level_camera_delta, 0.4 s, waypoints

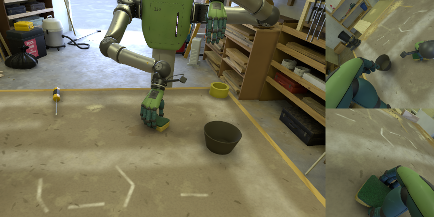R 16 567 830, 12 99 -7, -45 -1 -90, 51, tips 15 9 125, 21 76 126, 4 74 126, -13 71 122, -28 71 109. L 210 246 1013, 0 100 0, 5 0 100, 96, tips 15 12 123, 21 -106 124, 4 -106 125, -13 -107 122, -28 -104 102. Camera 585, 4 51 86, 100 -7 0

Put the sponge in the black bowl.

R500502502500500500520t500494500i500514500m500517500r500520499l500520499 L500500500
